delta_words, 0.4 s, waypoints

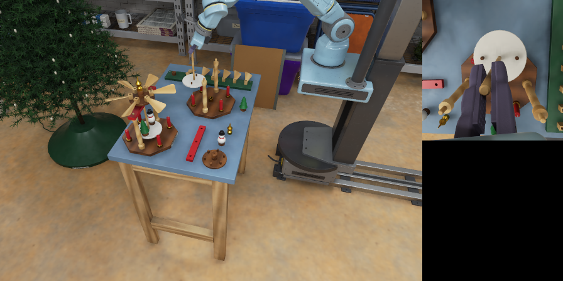R -88 568 1095, -50 87 6, 11 0 99, 6. Base. Camera 1580, -1 71 71, 100 2 0

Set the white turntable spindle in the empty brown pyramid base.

R right 69 down 14 near 29 cw 2 close 6 B500500500
